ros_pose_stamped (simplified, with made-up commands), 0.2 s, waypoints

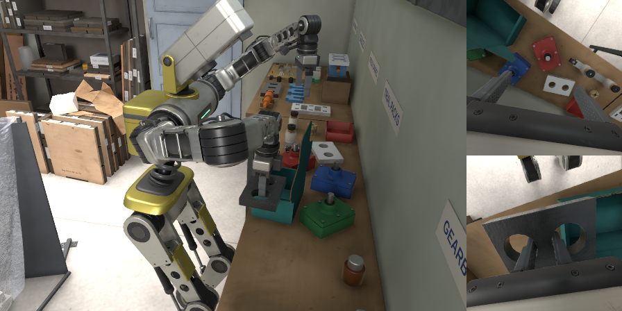R 322 -94 142, 0 -1 -100, 4 100 -1, 28. L 371 289 336, 0 0 -100, -34 94 0, 110. Base. Camera 465 -952 718, -23 85 -47, 96 27 1
right_pose: {position: {x: 0.3216, y: -0.0937, z: 0.1417}, orientation: {x: -0.021, y: -1.000, z: 0.003, w: 0.001}}
right_gripper: {position: 0.0281}
left_pose: {position: {x: 0.3713, y: 0.2885, z: 0.3356}, orientation: {x: 0.171, y: -0.985, z: 0.001, w: 0.001}}
left_gripper: {position: 0.1100}
base: {forward: 0.0000, left: 0.0000, turn_left: 0.000}

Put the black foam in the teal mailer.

right_pose: {position: {x: 0.3353, y: -0.0333, z: 0.1407}, orientation: {x: -0.029, y: -1.000, z: -0.001, w: 0.001}}
right_gripper: {position: 0.0274}
left_pose: {position: {x: 0.3712, y: 0.2886, z: 0.3356}, orientation: {x: 0.171, y: -0.985, z: 0.002, w: 0.001}}
